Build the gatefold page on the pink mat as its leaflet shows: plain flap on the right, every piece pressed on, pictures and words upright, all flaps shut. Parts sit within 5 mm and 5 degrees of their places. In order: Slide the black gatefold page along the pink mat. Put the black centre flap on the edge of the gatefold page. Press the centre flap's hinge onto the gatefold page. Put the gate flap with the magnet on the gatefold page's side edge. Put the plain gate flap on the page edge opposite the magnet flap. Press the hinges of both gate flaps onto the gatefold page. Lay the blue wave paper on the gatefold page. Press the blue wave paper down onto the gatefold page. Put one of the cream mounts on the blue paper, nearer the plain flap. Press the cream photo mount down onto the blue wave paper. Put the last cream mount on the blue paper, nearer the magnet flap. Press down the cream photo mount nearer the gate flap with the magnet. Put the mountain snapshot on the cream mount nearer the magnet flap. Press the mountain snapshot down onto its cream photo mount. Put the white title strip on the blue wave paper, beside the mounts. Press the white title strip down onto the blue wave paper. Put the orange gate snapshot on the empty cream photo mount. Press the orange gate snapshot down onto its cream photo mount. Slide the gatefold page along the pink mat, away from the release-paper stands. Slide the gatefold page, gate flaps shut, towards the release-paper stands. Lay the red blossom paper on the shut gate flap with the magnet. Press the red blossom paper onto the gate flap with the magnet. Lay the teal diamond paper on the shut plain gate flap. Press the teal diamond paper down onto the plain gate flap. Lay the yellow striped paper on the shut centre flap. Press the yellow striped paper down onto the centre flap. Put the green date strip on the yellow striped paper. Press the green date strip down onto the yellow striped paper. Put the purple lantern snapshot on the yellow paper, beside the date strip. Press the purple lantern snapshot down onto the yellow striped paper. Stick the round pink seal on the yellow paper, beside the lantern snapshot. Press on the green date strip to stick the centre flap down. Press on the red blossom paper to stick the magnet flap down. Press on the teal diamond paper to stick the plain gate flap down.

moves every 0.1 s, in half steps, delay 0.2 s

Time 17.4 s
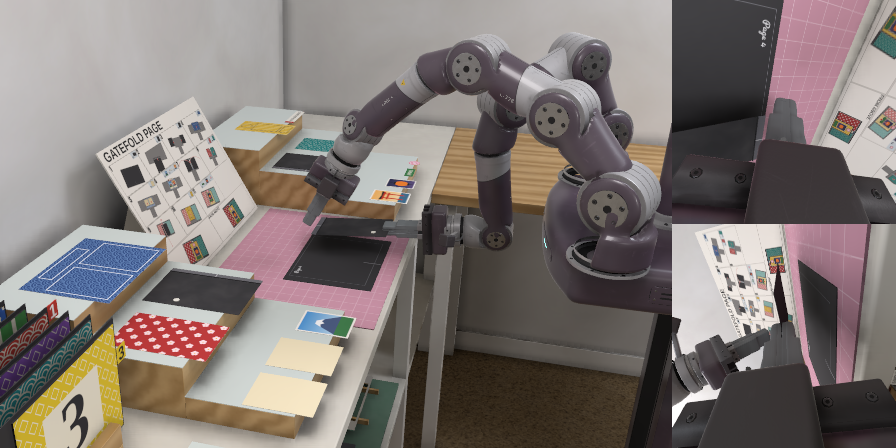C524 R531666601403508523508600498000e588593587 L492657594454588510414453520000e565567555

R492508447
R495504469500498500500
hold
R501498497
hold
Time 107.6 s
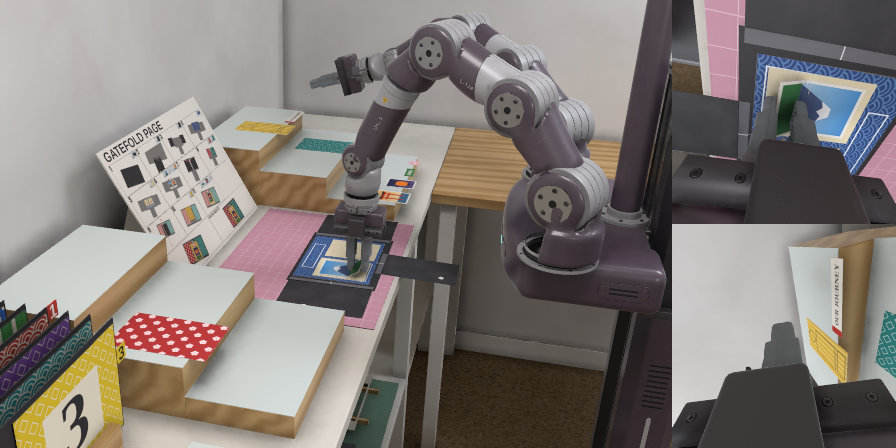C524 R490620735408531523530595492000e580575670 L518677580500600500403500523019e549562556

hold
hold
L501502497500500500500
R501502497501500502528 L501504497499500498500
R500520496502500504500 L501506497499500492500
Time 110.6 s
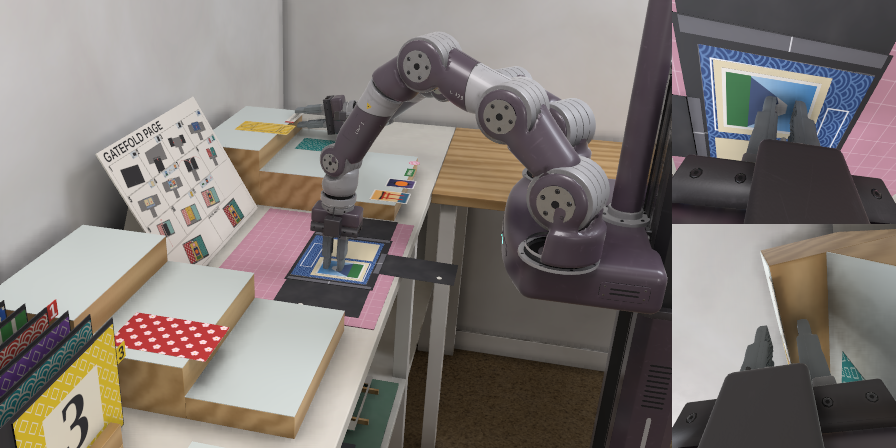C524 R480643736404516523515599496028e573602674 L505677583495600502403495523017e545566557

L501460493502512504500
L499466487503524507500
L492462482505536511500
L485460476508540518500
L474472470513528529500
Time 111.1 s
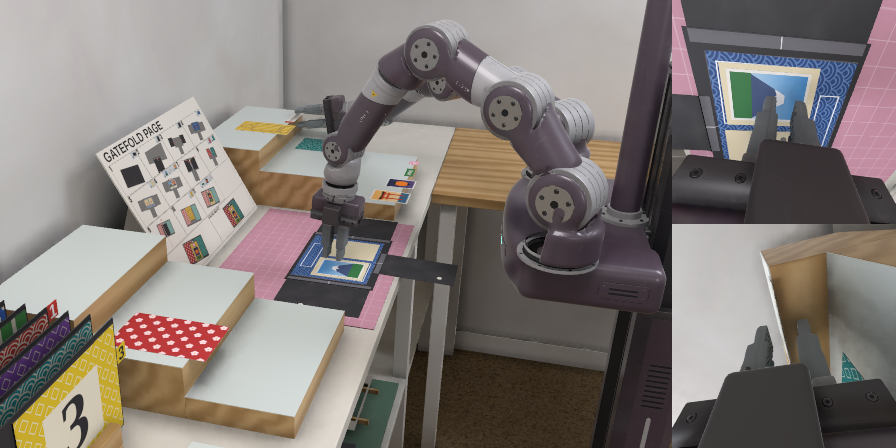C524 R480643736404516523515599496028e573601674 L504669581491599505408490538017e548559553

L468486466517510534500
L471492469516498530500
L477494473511494526500
L481494478509494520500
L482494479510494517500
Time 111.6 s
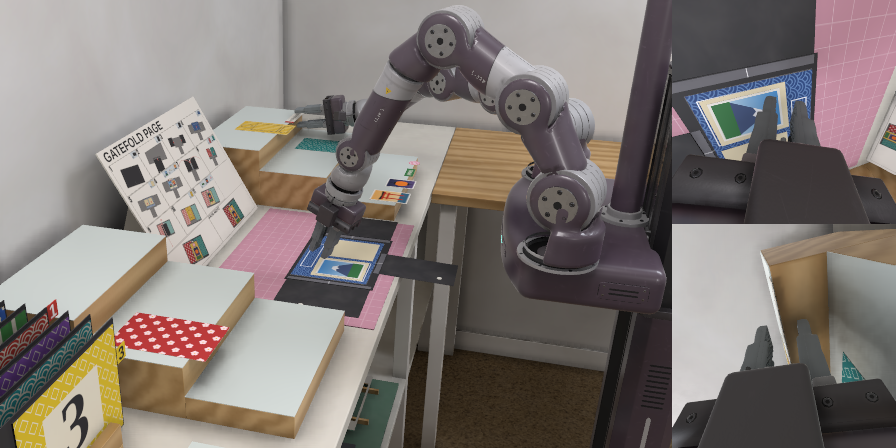C524 R480643736404516523515599496028e573601674 L497665574467593518419462545017e552554545

L481494478511492519500
L484494474509492520500
L485492472508492518500
L486490473506494515500
L487490475506494515500
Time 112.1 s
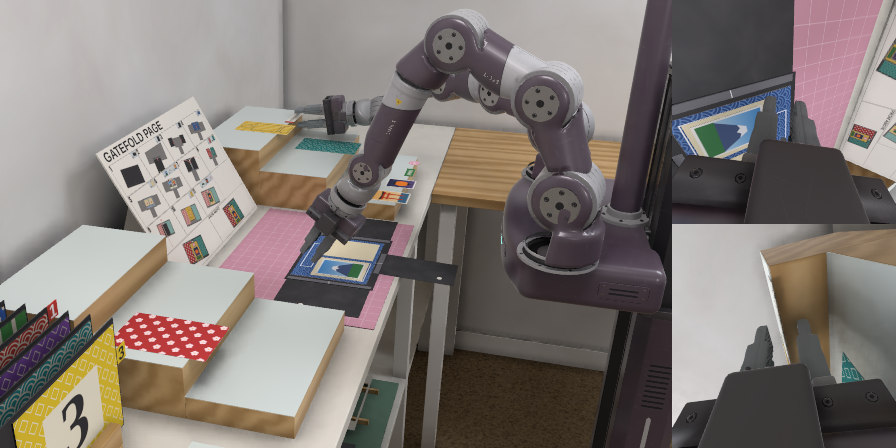C524 R480643736404516523515599496028e573601674 L493663569451584523424446536017e554555540

L489492474507492516500
L491492480509494516500
L488488473508492518500
L476476441511484530500
L470462408513478545500
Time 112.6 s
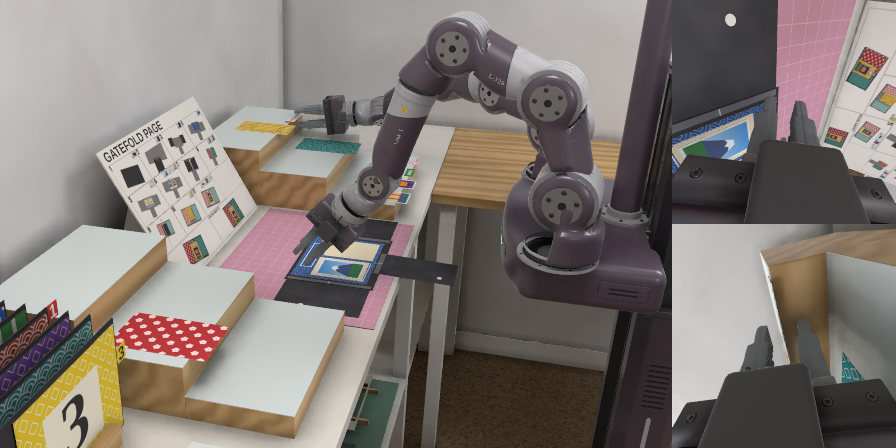C524 R480643736404516523515599496028e573602674 L490661563438575525431433528017e554555537

L482452390514476546500
L501452384511480541500
L527458383507490530500
L545468393504498518500
L545476414502502510500
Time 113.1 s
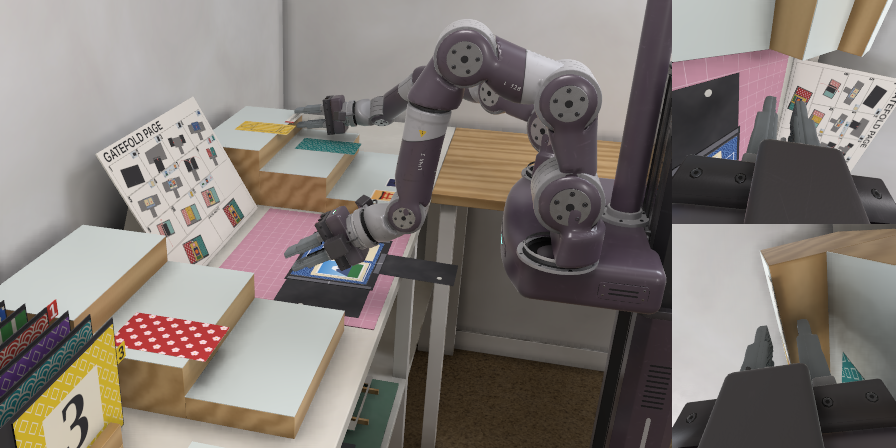C524 R480643736404516523515599496028e573602674 L488650537414547520454412510017e555556523

L533484442
L518492470
L506498489
hold
hold
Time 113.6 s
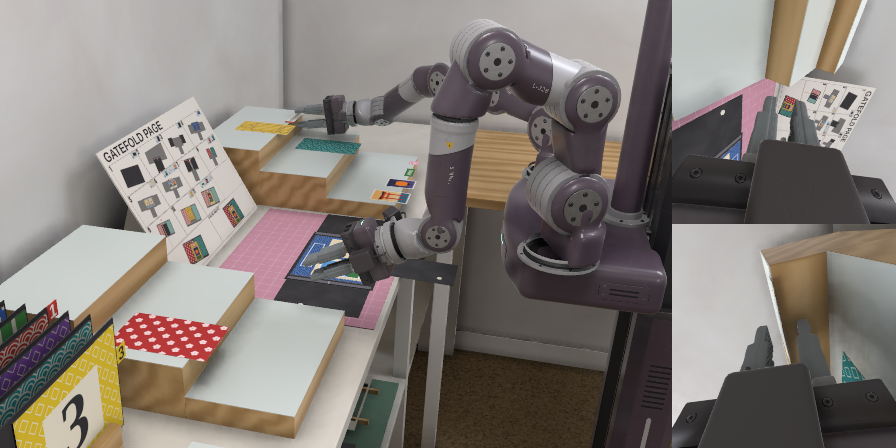C524 R480643736404516523515599496028e573602674 L496647524412543522458410510017e559554513

L501498497501500502500
hold
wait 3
R503496497
R504494494500498500500
hold
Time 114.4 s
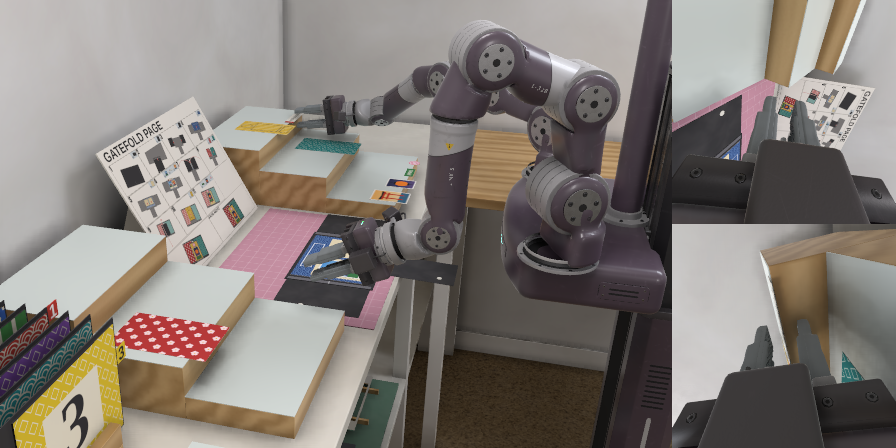C524 R480643736404516523515599496028e573601674 L495647524412542522459409510017e559555513

hold
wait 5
R501496497500500500479
hold
hold
hold
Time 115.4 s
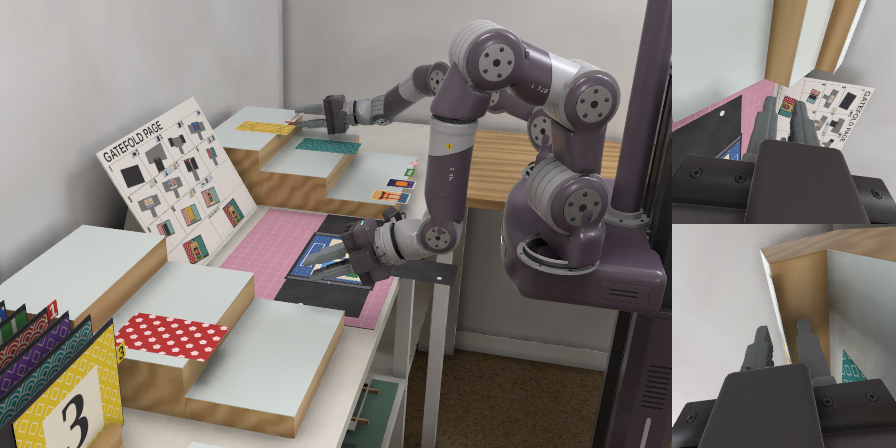C524 R480643736404516522515599496005e573601674 L495647524412542522459409510017e559555513

R503494497
R503490497
R501484497
R501478497
R501472497
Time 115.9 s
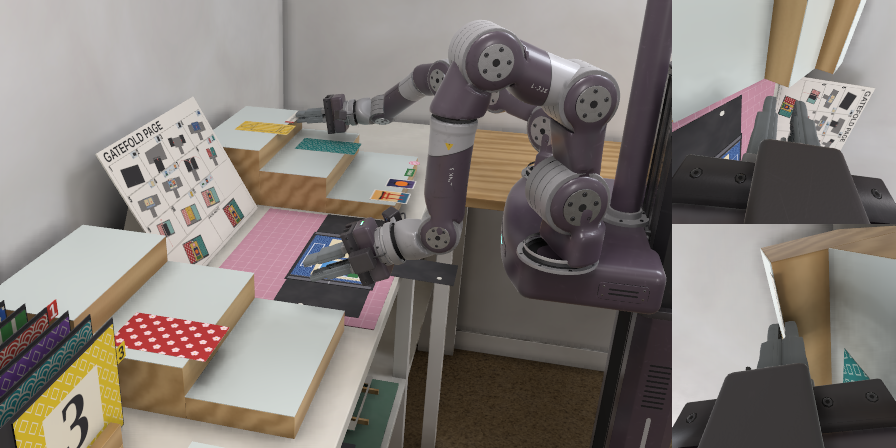C524 R480642735404517522516599496006e573600674 L495647524412542521459409510017e559555513

R501466497
R503462497
R503458497
R503462497
R502498495
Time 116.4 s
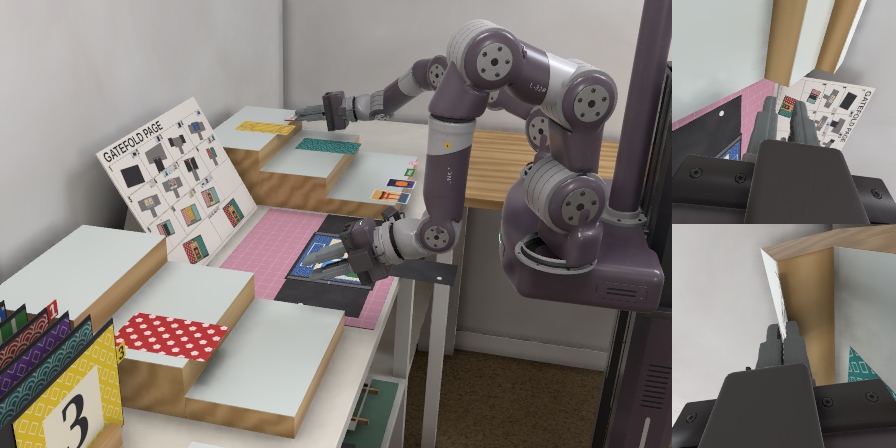C524 R480637736404516522516599496004e574595673 L495646524412542522459409510017e559554513

hold
hold
hold
hold
hold
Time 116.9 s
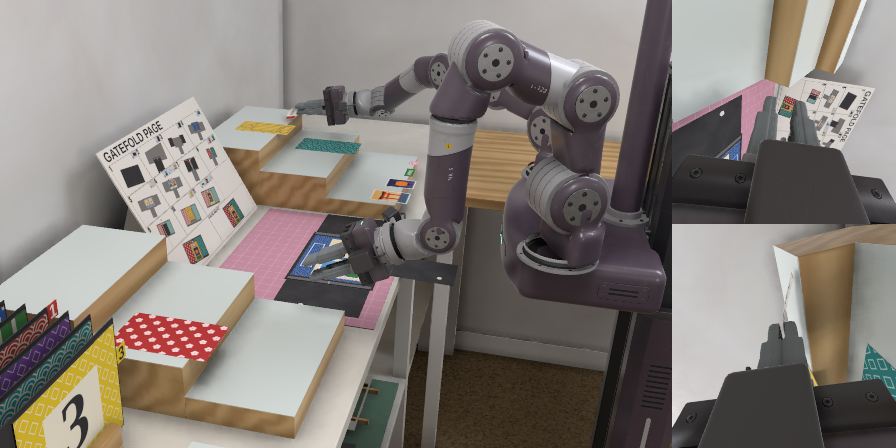C524 R480637736404516522515599496004e574596673 L495647524412542522459409510017e559555513

R503496497
hold
R503496497
hold
hold
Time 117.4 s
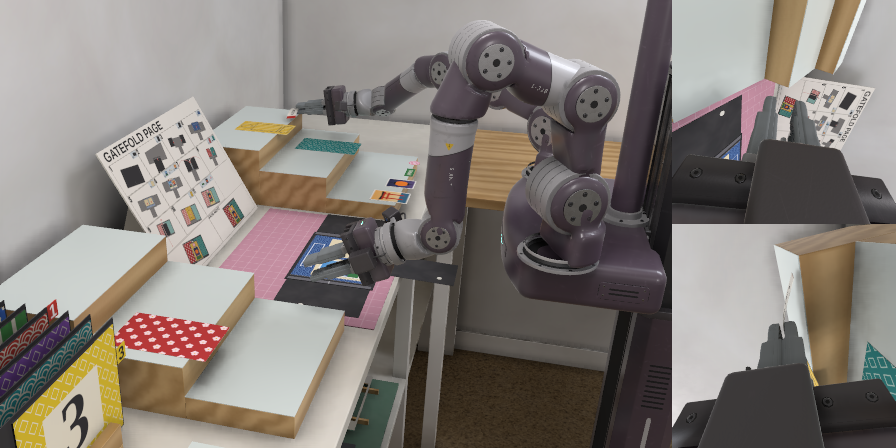C524 R481637735404516522515599496004e574596673 L495647524412542522459409510017e559555513

hold
R501498497500500500495
hold
hold
hold
R501494497
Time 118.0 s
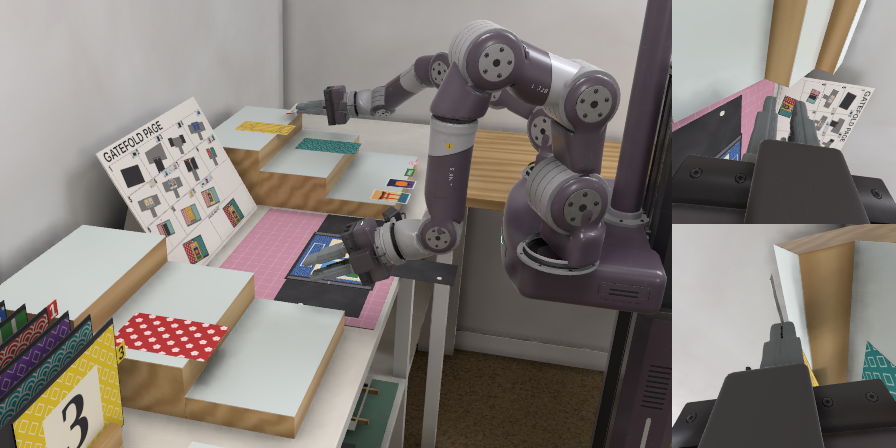C524 R481637735404516522515599496000e574596673 L495647524412542522459409510017e559555513

R501488497
R503478497
R508464494
R512456484
R517462455501500497500
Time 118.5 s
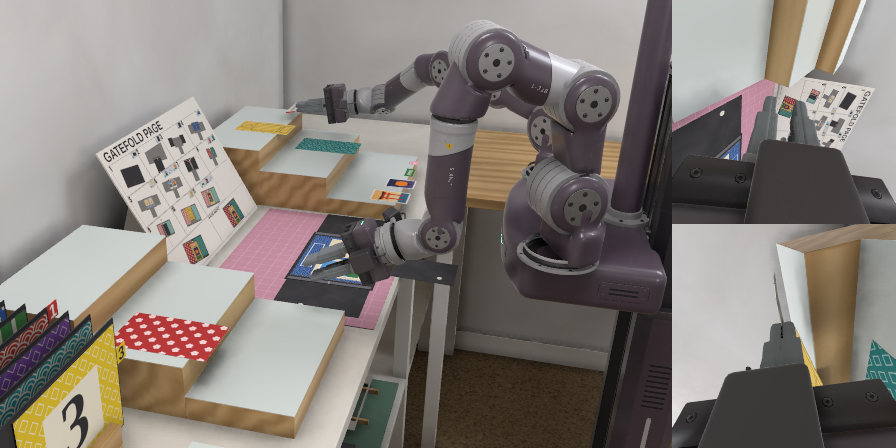C524 R481634735404516522515599496000e574592673 L495647524412542522459409510017e559555513

R521476423499500494500
R512496394497500488500
R499512374495500485500
R492522364496500482500
R493524361496500482500
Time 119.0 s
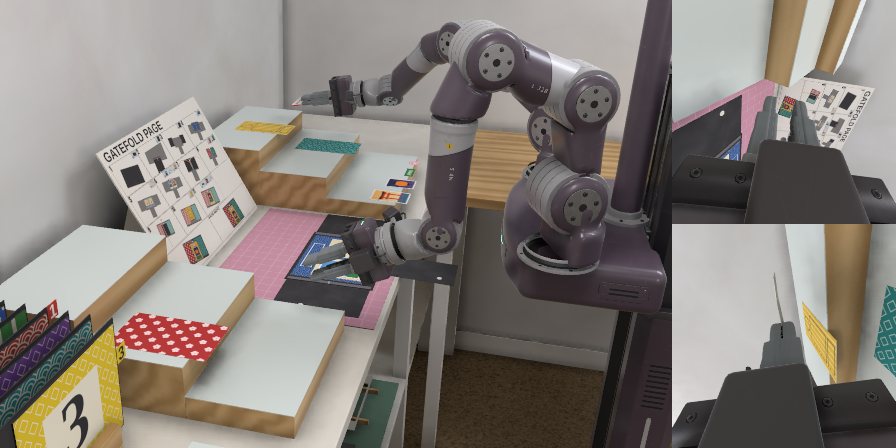C524 R484629718405521523520598495000e575573661 L495647524412542521459409510017e559555513

R494522363496500482500
R494522363494500481500
R493524361494500481500
R494524363496500482500
R495524360496502482500
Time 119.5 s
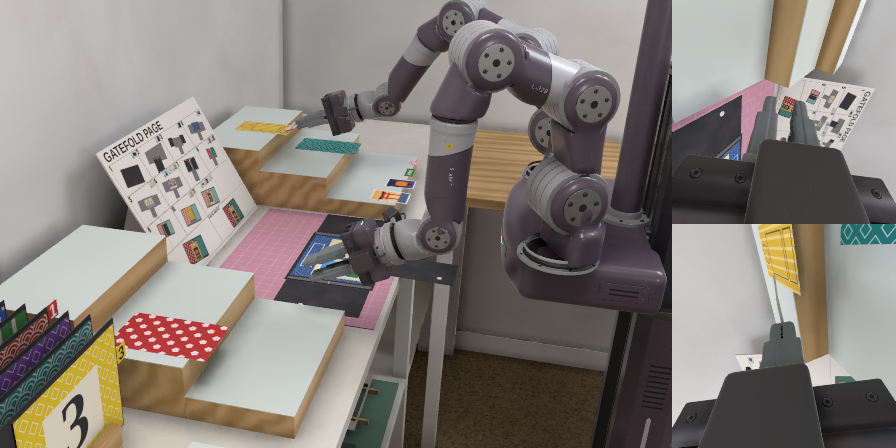C524 R482634683410536523535593491000e572561642 L495647524412542521459409510017e559555513

R496524362496500480500
R497532364493494475500
R500540367493488468500
R507548368492480462500
R516552368491476454500
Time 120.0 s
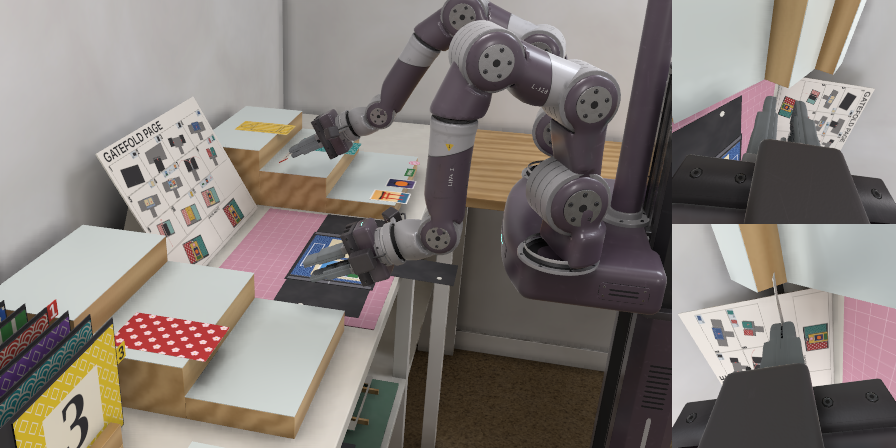C524 R481642648418554521552584488000e569557623 L495647523412542521459409510017e559555513

R527550368491474449500
R539546369494472446500
R547538374497472443500
R552530379499476444500
R544522406500488454500
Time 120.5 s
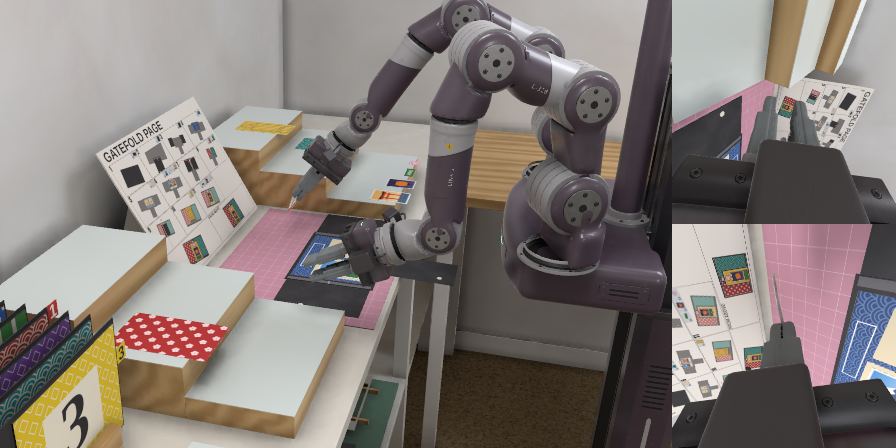C524 R487655614446584502584554498000e566556611 L495647523412542521459409510017e559555513

R529516441500504465500
R506512478500526480500
R488512503500540496500
R486508513499536503500
R490504511500526504500
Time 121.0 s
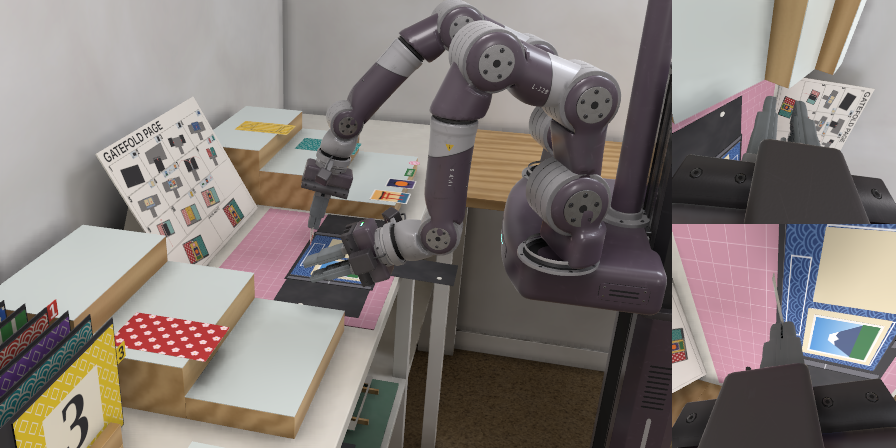C524 R493661597474597502596526493000e561561603 L495647523412542522459409510017e559555513

hold
hold
hold
hold
hold
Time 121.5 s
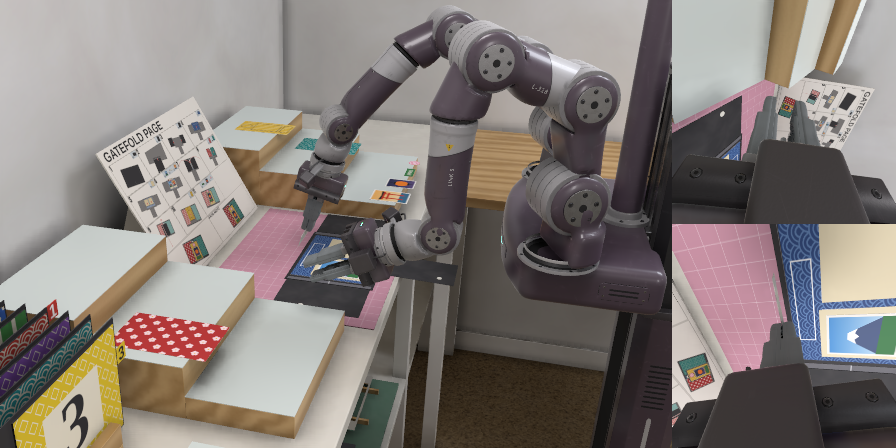C524 R491662599473596506594528479000e560562602 L495647523412542522459409510017e559555513

R502500504
R501502506
hold
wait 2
R505512498502502504500
R511528495501502506500
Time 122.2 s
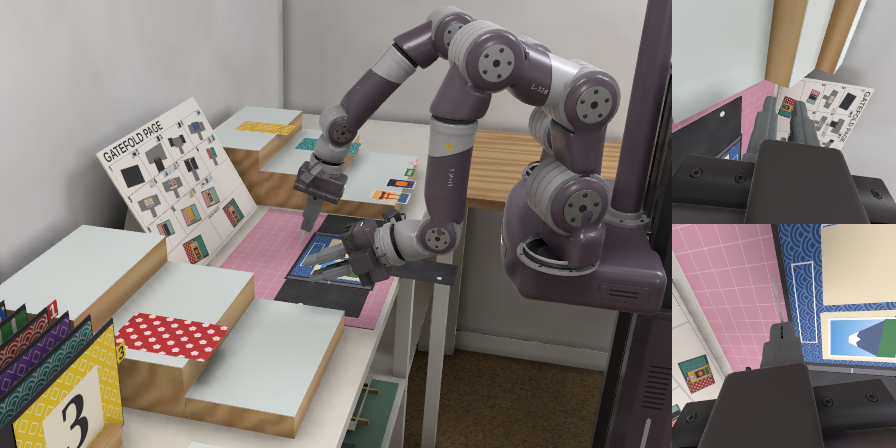C524 R491662600473596506594528479000e560562603 L495647523412542522459409510017e559555513

R514542496502502510500
R514544496502502510500 L503498501
R510532498501500506500
R506518499
R503508501
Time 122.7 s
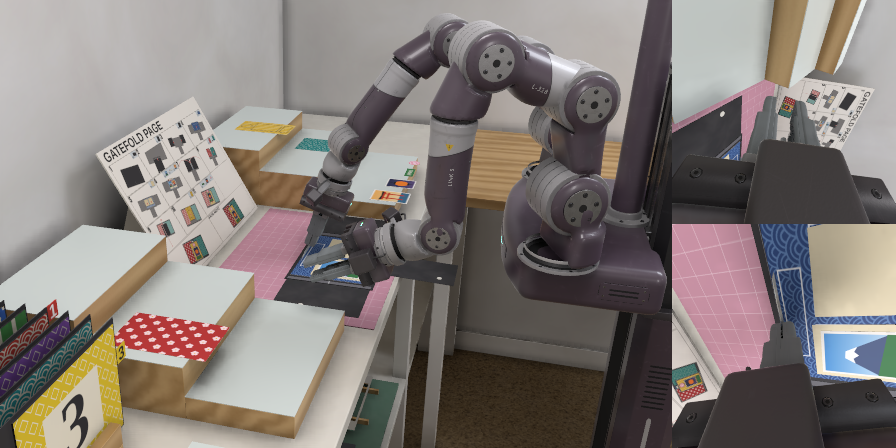C524 R493672598467594508591534478000e559566601 L495647523412542522459409510017e559555513

hold
hold
hold
R501498502500500500500
hold
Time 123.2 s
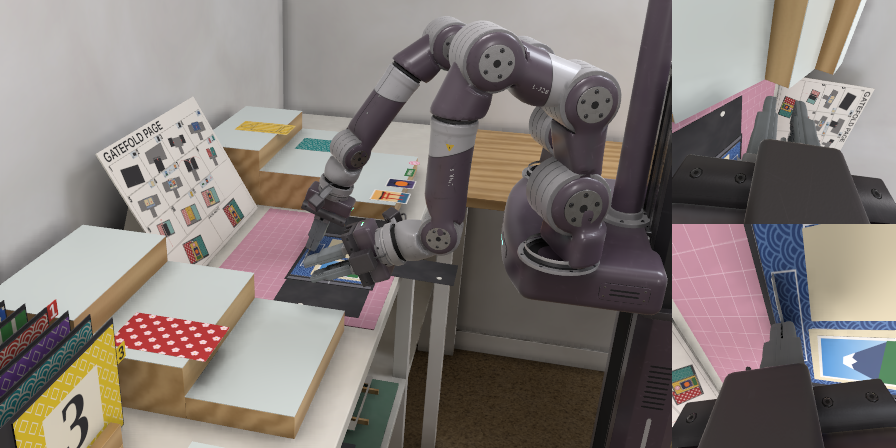C524 R493673598467594509591534478000e559567601 L495647523412542522459409510017e559555513

hold
hold
R503498501498500501512
hold
R503500501500500500500
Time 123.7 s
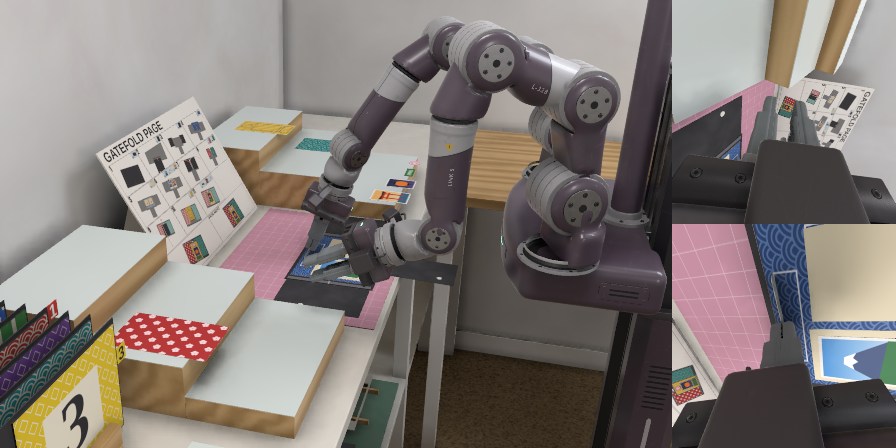C524 R493673598467594508591534478011e559567601 L495647523412542522459409510017e559555513

R506506499498500490500
R514514496493500475500
R514516496491500465500
R512512497490500463500
R507506497489500465500
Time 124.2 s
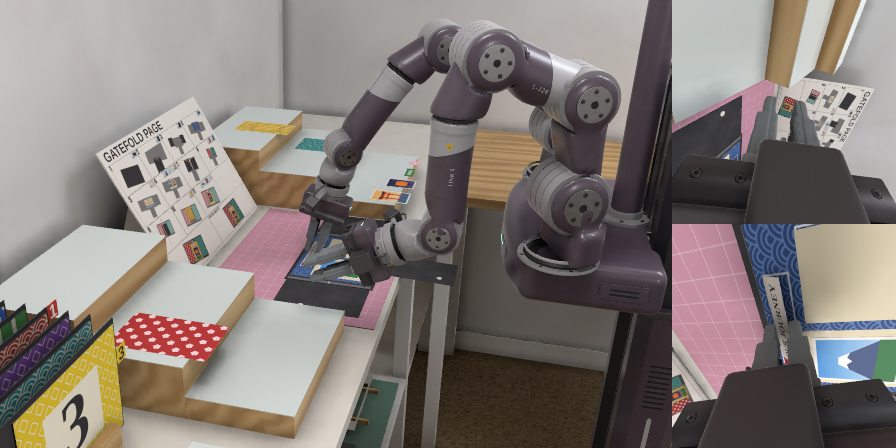C524 R495675598482598505595519477012e555570602 L495647523412542522459409510017e559555513

R505504498490500467500
R504508500494500476500
R503510501
R503508501499500498500
hold
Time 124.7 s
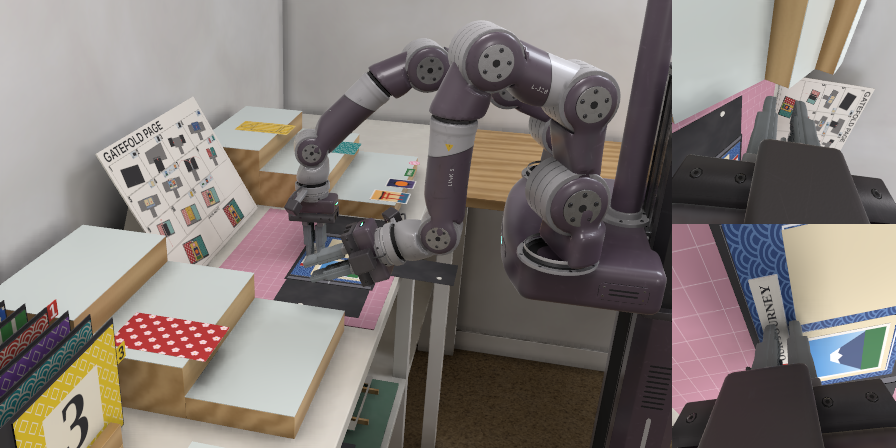C524 R496677598505600499597495476012e549578604 L495647523412542522459409510017e559555513

hold
hold
R503510501
hold
hold
hold
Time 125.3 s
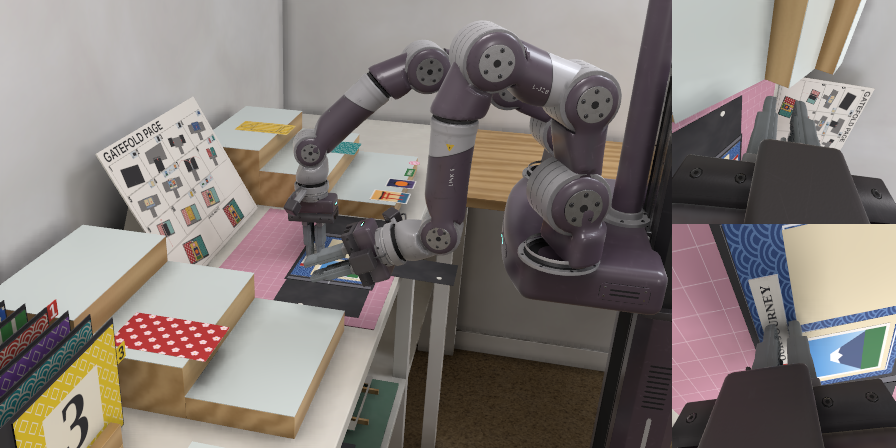C524 R496677598505600499597495476012e548579604 L496647523412542522459409510017e559555513

R504508500
R504498500
R502486495
R496486462
R494490433
R495502445
R499510478
